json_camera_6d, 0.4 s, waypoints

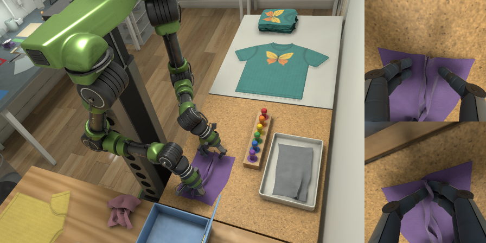R 56 292 1199, 19 64 74, -79 -35 51, 0, tips 0 -3 142, 12 13 145, -12 11 145. L 137 147 1297, 20 65 73, 90 18 -40, 48, tips 0 33 145, 12 -32 147, -12 -32 146. Camera 1096, -20 -65 -73
{"right": {"position": [0.056, 0.292, 1.199], "rotation": [-0.585, 0.682, -0.439, -0.788, -0.348, 0.509], "gripper": 0.000, "thumb": [0.000, -0.003, 0.142], "index": [0.012, 0.013, 0.145], "middle": [-0.012, 0.011, 0.145]}, "left": {"position": [0.137, 0.147, 1.297], "rotation": [0.393, -0.740, 0.546, 0.897, 0.179, -0.404], "gripper": 0.048, "thumb": [0.000, 0.033, 0.145], "index": [0.012, -0.032, 0.147], "middle": [-0.012, -0.032, 0.146]}}

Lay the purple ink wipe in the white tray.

{"right": {"position": [0.057, 0.294, 1.200], "rotation": [-0.583, 0.683, -0.440, -0.788, -0.344, 0.510], "gripper": 0.000, "thumb": [0.000, 0.001, 0.140], "index": [0.012, 0.005, 0.143], "middle": [-0.012, 0.006, 0.143]}, "left": {"position": [0.133, 0.137, 1.285], "rotation": [0.393, -0.740, 0.545, 0.897, 0.179, -0.404], "gripper": 0.048, "thumb": [0.000, 0.033, 0.145], "index": [0.012, -0.032, 0.147], "middle": [-0.012, -0.032, 0.147]}}
